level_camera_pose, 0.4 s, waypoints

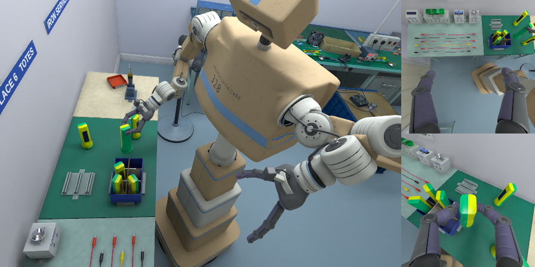R -181 829 713, -64 62 -46, -58 0 82, 23, tips 0 -20 145, 0 19 146. L 195 510 253, -50 87 1, -9 -7 99, 126, tips 0 75 146, 0 -74 147. Base. Camera 1076, 13 74 66, 99 -17 0
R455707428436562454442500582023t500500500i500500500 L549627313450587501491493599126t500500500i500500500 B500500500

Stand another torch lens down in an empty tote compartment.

R469709403439562450436500577008t500525488i500464481 L549628313450587501491493599126
